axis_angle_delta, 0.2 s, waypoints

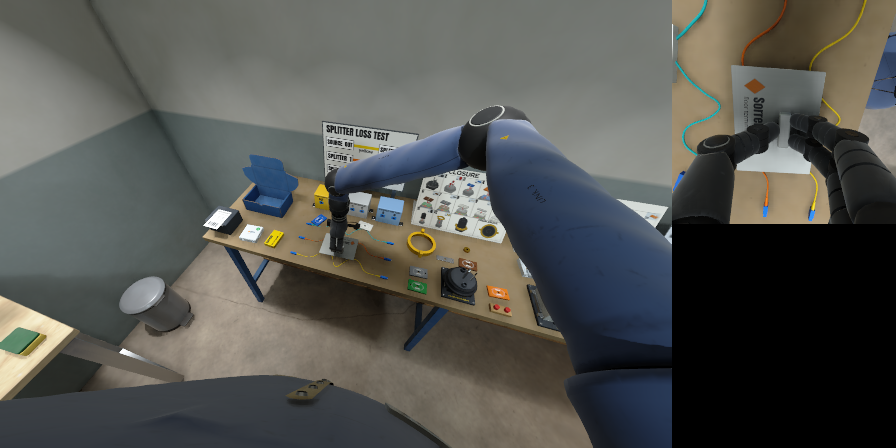R 719 207 44, 1 -1 -100, -100 -7 0, 11, tips 0 -17 175, 15 17 177, -15 16 178. Base. Camera 134 24 856, 64 22 -74, 32 -95 0

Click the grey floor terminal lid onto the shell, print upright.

position: 0.0 -1.4 5.8; rotation: 0.00 0.02 -1.00 9.5; gripper: 0.0; thumb: 0.0 1.2 -0.5; index: 0.0 -0.9 -0.3; middle: 0.0 -1.0 -0.3
base: 0.0 0.1 0.0
